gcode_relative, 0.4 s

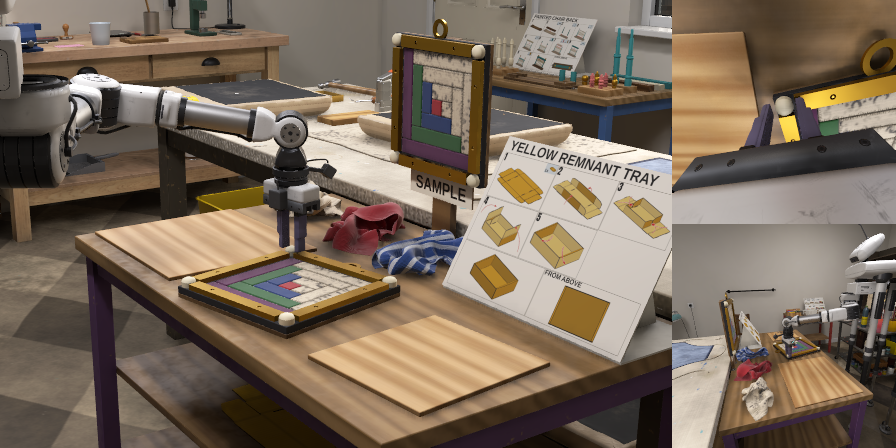R 706 305 44, 1 0 -100, 52 -86 0, 33. Base. Camera 297 -1573 642, 25 93 -28, 97 -25 0

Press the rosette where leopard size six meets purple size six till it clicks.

G91 G1 X0.0 Y-0.1 Z9.5 A0.0 B0.0 C0.0 S13.6
